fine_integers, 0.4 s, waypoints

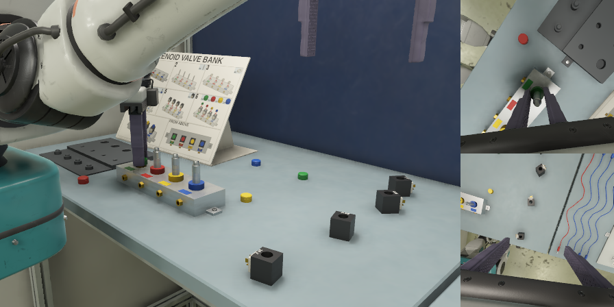R 360 -420 309, 0 0 -100, 0 -100 0, 128. L 462 113 43, 0 0 -100, 80 61 0, 30. Base. Camera -188 -635 339, 77 58 -28, 60 -80 1
35973,-41982,30865,-31403,20,14,12800,46164,11267,4292,13936,28128,20,3011,0,0,0

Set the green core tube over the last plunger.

35988,-41979,30861,-31404,19,17,12800,46172,11280,4204,13845,28174,20,4511,-1,-3,-4
